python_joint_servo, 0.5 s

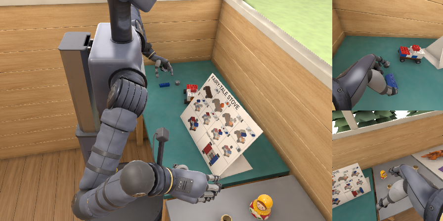R joints -29 38 88 130 -78 99 -143, 259 -441 1143, 30 64 -71, 90 -43 0, 96, tips 15 -12 123, 21 106 124, 4 106 125, -13 107 122, -28 104 102. L joints 17 101 -93 96 47 47 75, 262 480 849, 14 -69 -71, -98 -21 1, 55, tips 15 1 124, 15 -94 125, 6 -44 74, -10 -40 66, -22 -39 59. Torso joints 733. Base. Camera 113 -822 1723, 10 74 -67, 99 -9 5
right.servo_j([-0.500, 0.655, 1.535, 2.262, -1.368, 1.722, -2.488])
right.gripper.move(0.096)
right.move_thumb(0.015, -0.012, 0.123)
right.move_index(0.021, 0.106, 0.124)
right.move_middle(0.004, 0.106, 0.125)
right.move_ring(-0.013, 0.107, 0.122)
right.move_little(-0.028, 0.104, 0.102)
left.servo_j([0.295, 1.769, -1.622, 1.673, 0.828, 0.821, 1.316])
left.gripper.move(0.055)
left.move_thumb(0.015, 0.001, 0.124)
left.move_index(0.015, -0.094, 0.125)
left.move_middle(0.006, -0.044, 0.074)
left.move_ring(-0.010, -0.040, 0.066)
left.move_little(-0.022, -0.039, 0.059)
torso.move(0.733)
base.move(0.000, 0.000, 0.000)

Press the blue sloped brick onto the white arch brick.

left.servo_j([0.286, 1.740, -1.638, 1.630, 0.826, 0.856, 1.308])
left.move_index(0.015, -0.095, 0.125)
left.move_little(-0.021, -0.039, 0.059)
base.move(0.000, 0.000, -0.001)
